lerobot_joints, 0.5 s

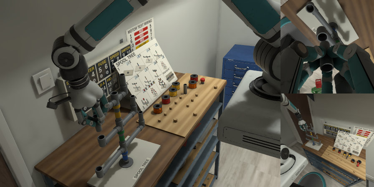R joints -37 32 91 -11 63 130, 527 304 305, 1 -20 -98, 5 -98 20, 13, tips 0 -17 146, 14 -5 146, 8 11 146, -8 11 146, -16 -6 146. Torso joints 861. Base. Camera 12 757 767, 51 -70 -50, -84 -54 -10
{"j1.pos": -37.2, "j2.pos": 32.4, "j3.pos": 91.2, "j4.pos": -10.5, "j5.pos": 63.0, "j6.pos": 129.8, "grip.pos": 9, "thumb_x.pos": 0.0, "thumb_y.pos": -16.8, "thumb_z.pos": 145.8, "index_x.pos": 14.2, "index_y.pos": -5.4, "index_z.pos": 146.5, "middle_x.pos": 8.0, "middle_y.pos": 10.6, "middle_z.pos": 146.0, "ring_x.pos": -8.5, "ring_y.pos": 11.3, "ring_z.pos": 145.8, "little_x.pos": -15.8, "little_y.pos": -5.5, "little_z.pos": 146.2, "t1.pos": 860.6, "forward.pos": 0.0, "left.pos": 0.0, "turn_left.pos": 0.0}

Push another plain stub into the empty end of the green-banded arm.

{"j1.pos": -37.0, "j2.pos": 32.2, "j3.pos": 91.6, "j4.pos": -10.6, "j5.pos": 62.7, "j6.pos": 129.6, "grip.pos": 0, "thumb_x.pos": 0.0, "thumb_y.pos": -4.1, "thumb_z.pos": 138.3, "index_x.pos": 0.2, "index_y.pos": -1.4, "index_z.pos": 138.5, "middle_x.pos": -0.1, "middle_y.pos": 0.5, "middle_z.pos": 138.8, "ring_x.pos": -2.5, "ring_y.pos": 0.3, "ring_z.pos": 138.8, "little_x.pos": -1.8, "little_y.pos": -2.5, "little_z.pos": 138.9, "t1.pos": 860.6, "forward.pos": 0.0, "left.pos": -0.1, "turn_left.pos": 0.0}
